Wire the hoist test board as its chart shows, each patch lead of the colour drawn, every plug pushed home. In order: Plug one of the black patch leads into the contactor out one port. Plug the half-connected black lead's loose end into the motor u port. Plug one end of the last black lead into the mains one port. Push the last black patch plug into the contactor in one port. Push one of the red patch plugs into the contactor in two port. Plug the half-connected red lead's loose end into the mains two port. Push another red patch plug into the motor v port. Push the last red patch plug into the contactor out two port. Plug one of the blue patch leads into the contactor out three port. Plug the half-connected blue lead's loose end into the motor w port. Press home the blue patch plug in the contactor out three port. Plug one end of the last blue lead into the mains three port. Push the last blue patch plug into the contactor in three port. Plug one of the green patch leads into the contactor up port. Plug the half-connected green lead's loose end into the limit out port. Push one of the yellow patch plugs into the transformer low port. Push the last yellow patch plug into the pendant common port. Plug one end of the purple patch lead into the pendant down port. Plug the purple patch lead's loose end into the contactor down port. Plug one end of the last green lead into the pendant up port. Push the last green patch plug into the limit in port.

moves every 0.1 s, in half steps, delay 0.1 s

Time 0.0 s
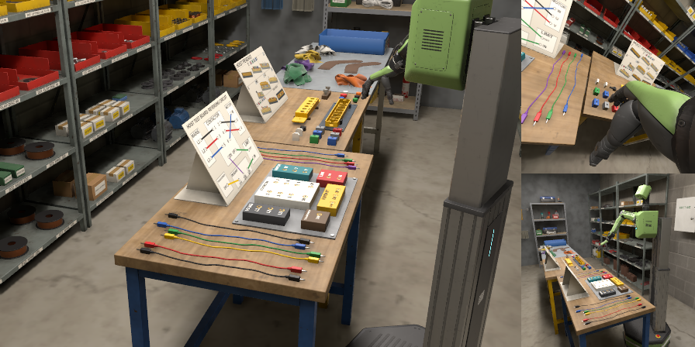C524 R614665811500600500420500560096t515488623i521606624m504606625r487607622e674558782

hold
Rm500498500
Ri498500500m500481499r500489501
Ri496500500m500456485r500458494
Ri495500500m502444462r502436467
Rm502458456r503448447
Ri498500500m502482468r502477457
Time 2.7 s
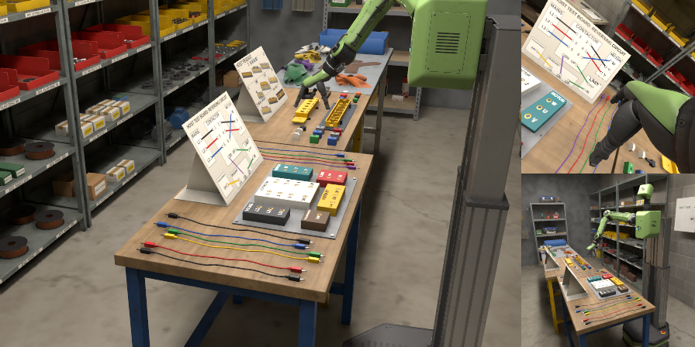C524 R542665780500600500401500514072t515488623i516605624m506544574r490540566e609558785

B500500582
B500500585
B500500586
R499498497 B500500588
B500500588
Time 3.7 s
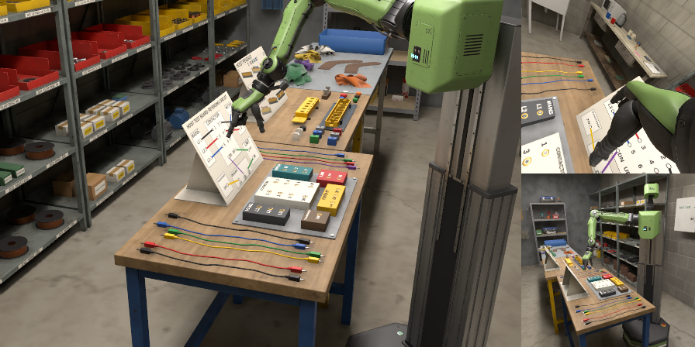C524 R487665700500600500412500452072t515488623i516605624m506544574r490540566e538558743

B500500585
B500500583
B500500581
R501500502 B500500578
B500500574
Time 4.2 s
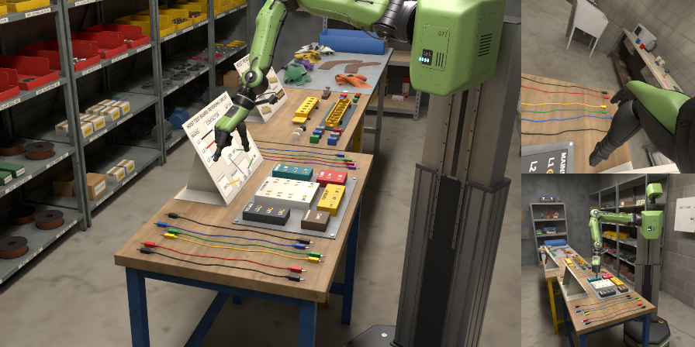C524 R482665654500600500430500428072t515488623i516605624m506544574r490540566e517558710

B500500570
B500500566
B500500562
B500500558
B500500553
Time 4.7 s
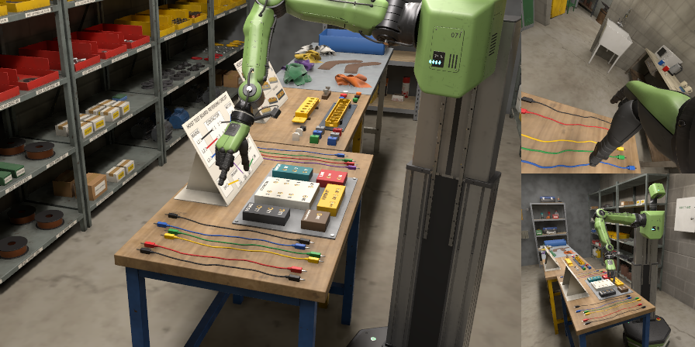C524 R487665617500600500449500414072t515488623i516605624m506544574r490540566e508558681

B500500548
B500500542
R500500502 B500500537
B500500531
B500500526
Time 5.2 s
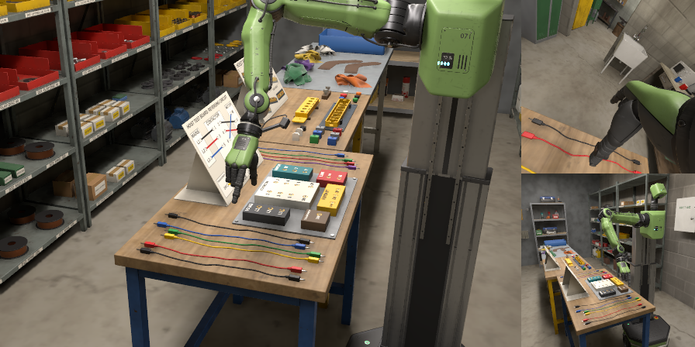C524 R495665595500600500463500407072t515488623i516605624m506544574r490540566e506558661

B500500519
B500500513
R500500502 B500500507
B496500506
B485500515
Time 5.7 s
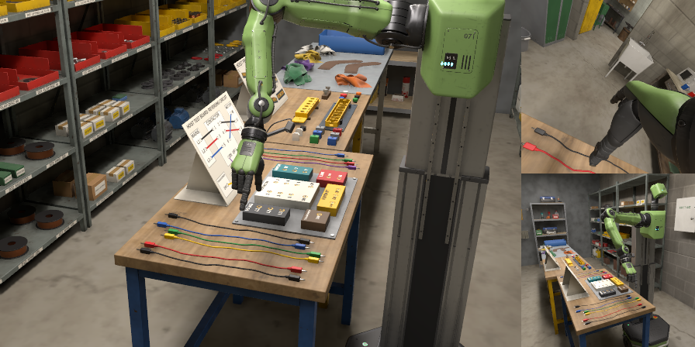C524 R498666589500600500467500406072t515488623i516605624m506544574r490540566e507558656

B469499531
R504496504 B455498547
B446497555
B443497557
B446497554
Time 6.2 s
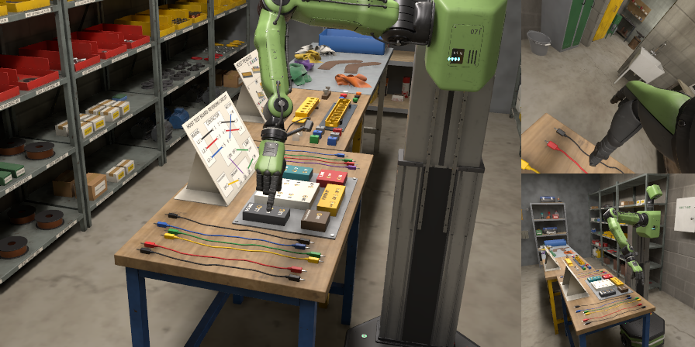C524 R517665590500600500483500402072t515488623i516605624m506544574r490540566e515558657

R498502498 B454498546
B468499532
R497502495 B484500515
R497504495
hold
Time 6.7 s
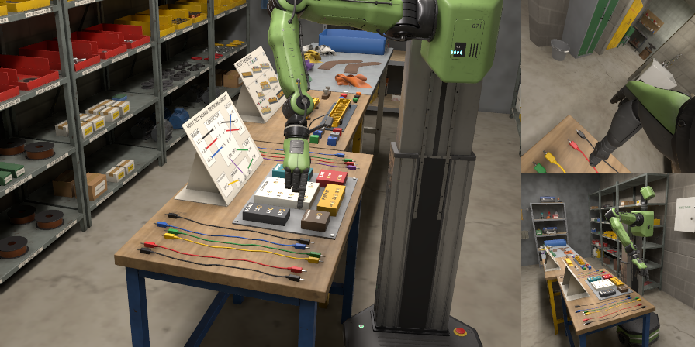C524 R528665593500600500493500400072t515488623i516605624m506544574r490540566e519558659

hold
hold
hold
R501498502
hold
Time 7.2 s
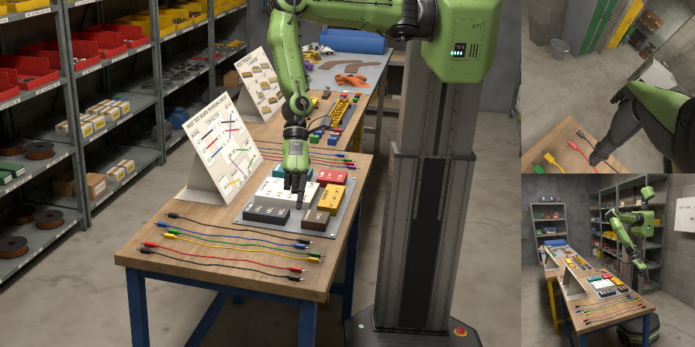C524 R528665592500600500493500400072t515488623i516605624m506544574r490540566e519558658

hold
E496499
E479497
E452493
E419489
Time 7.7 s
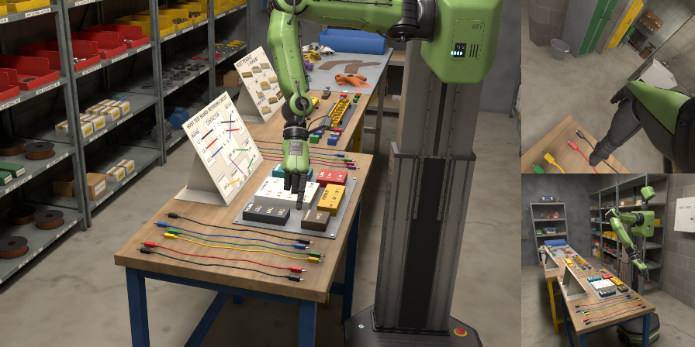C524 R528665592500600500493500400072t515488623i516605624m506544574r490540566e519558659

E389485
E364482
E348479
E341478
E344478
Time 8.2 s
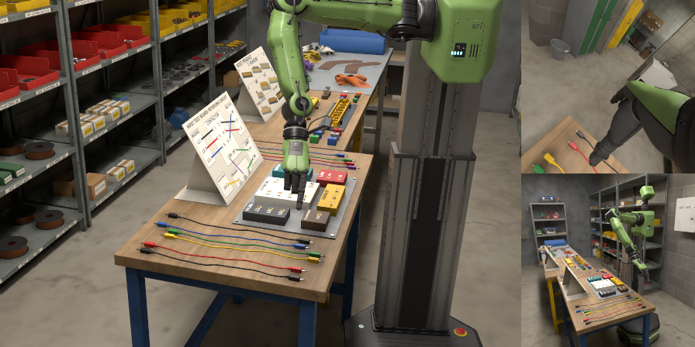C524 R528665592500600500493500400072t515488623i516605624m506544574r490540566e519558658

E357480
E380483
E410488
E445493
hold
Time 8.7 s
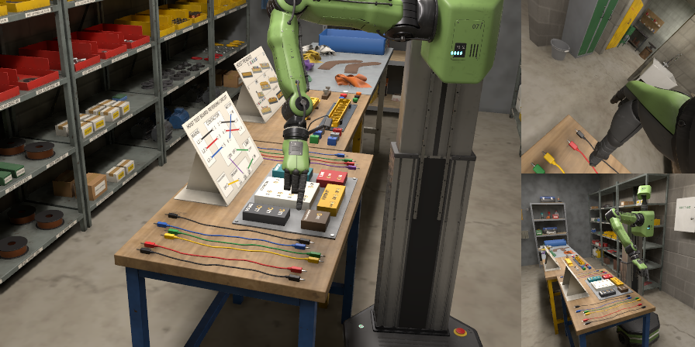C524 R528665592500600500493500400072t515488623i516605624m506544574r490540566e519558658

hold
hold
hold
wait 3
R500506500e500506500
R500518500e500518500
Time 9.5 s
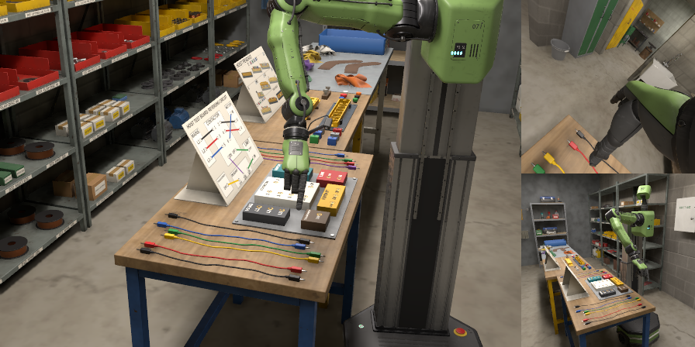C524 R528666592500600500493500400072t515488623i516605624m506544574r490540566e519559659

R500532500e500532500
R500544500e502540495
R501556498e502542490
R501558498e503542488
R501556498e503544493
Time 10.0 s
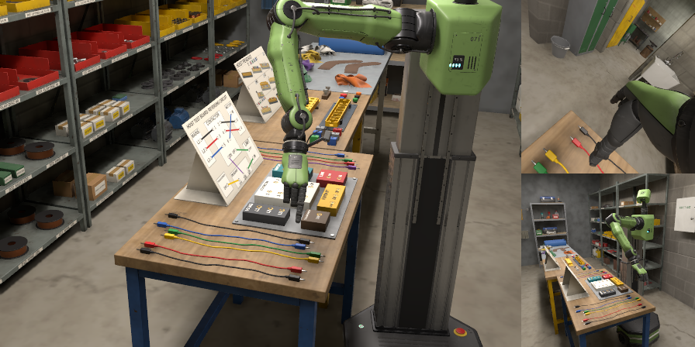C524 R528677592500600501492501400072t515488623i516605624m506544574r490540566e520569657

R502550496e501544498
R502550496e501544498
R502552496e501544498
R501552498e501546498
R502552496e500546500
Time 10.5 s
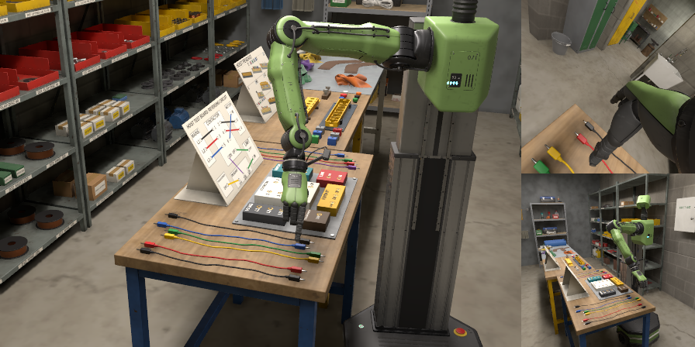C524 R528690593500600502492502400072t515488623i516605624m506544574r490540566e520581657

R502552496e501546498
R502550496e500546500
R502542496e497548507
R502530496e497538512
hold
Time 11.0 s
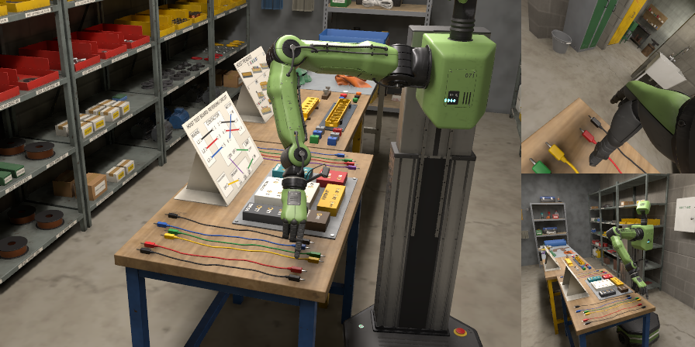C524 R528701592500600500493500400072t515488623i516605624m506544574r490540566e519593658

hold
hold
R498500504500500496500
R496502505500500491500
R495502507499502488500
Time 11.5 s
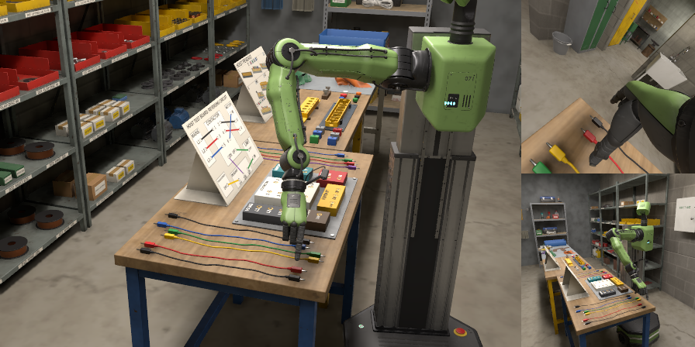C524 R528701592503600500493500400072t515488623i516605624m506544574r490540566e519595660

R495502507499502487500
R497504512498502484500
R496504514498502484500
R496504514498502484500
R496504514498502484500t500504501i500496501
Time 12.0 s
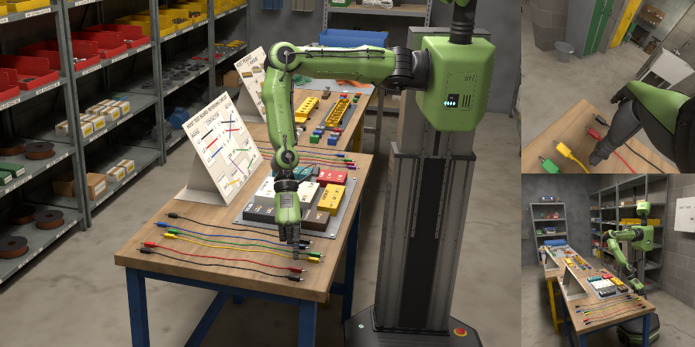C524 R527702595517599498491500400072t515488623i516605624m506544574r490540566e517599667

R497506516498502486500t500505501
R498508519498502486500t500508501i500492501
R495508522499500482500t500507501i500494501
R494506524500500480500t500506501i500493501r500500499
R491506526499502478500t500503500r500500499
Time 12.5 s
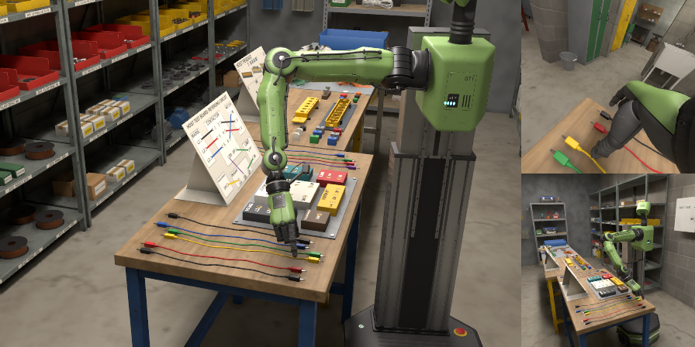C524 R527704600532595497490500400057t515497625i516596626m506544574r490540566e516604674

R489506530498502475500t500508500i500492500r501500500
R488502536499500473500t499510499i499491499r500500501
R488500538499500471500t500503500i500498500r500500501
R488498543499500471500t500511500i500490500m500500497r500500498
R488496547500500470500t500505500i500494500m501500500r500500499
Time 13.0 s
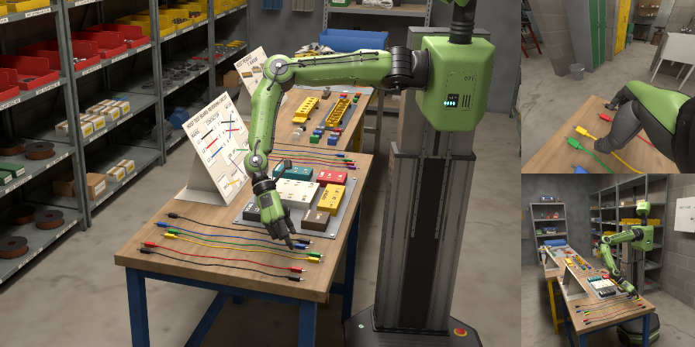C524 R524704609554584495489501401044t515506625i515587626m506544574r490540566e516612682

R486492553500500470500t500510500i500490500m500500501r500500501
R487490555500500470500t500509500i500489500r500500501
R489490559498500469500t500509500i500489500
R492492562498500471500t500509500i500494500
R495498561499502473500t500509500i500494500
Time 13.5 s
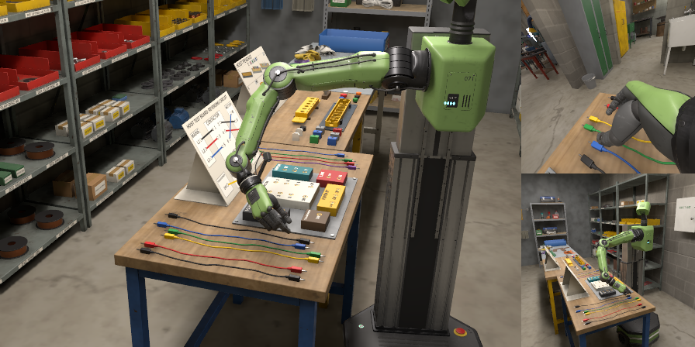C524 R522701624575566494490503401021t515521625i515571626m506544574r490540566e517619691

R499504561499504478500t500504499i500492498m500500499r500500499
R504514554497506481500t500502500i500496500m501500500r499500500
R508522545497510488500t500504499i500495499m500500499r499500500
R511528529499510493500t501511498i501490498m500500498r500500498
R512528516500510500500t500502500i500498500m499500500r501500500
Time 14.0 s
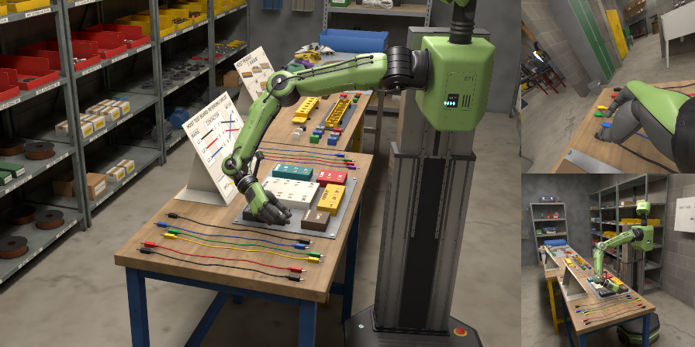C524 R523705636583555487483503401008t515529624i516562625m506543573r489540565e521627700

R510526507501508503500t500498501i499504501m500500501
R508520501503506503500
R504510500
Rt500499500
hold
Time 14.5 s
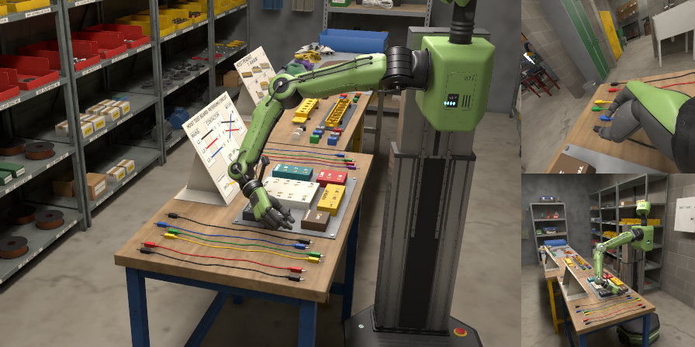C524 R525709637581556484479504402012t515527625i515565626m506544574r490540566e522629702

hold
R503502499498502499500
R505504498
R509508500498504499500
R509508500499504497500
R512508499499506497500
R512510497499506497500
